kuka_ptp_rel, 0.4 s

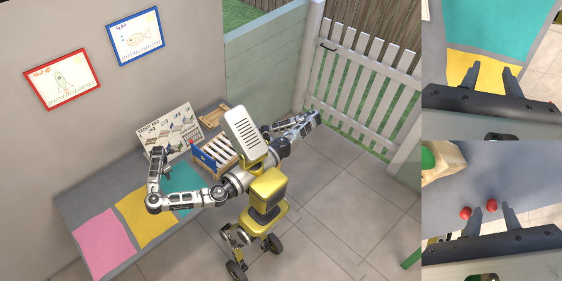R joints 82 87 -113 131 69 -67 54, 269 -336 34, -1 0 -100, -11 -99 0, 40. L joints 104 64 -97 104 97 -94 -49, 427 309 222, 0 0 -100, -100 -1 0, 45. Torso joints 401. Base. Camera -561 641 1606, 55 -37 -75, -63 -78 -7

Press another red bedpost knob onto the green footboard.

R: PTP_REL {A1 -2.52, A2 -1.79, A3 -1.42, A4 -2.11, A5 -2.50, A6 3.30, A7 1.04}
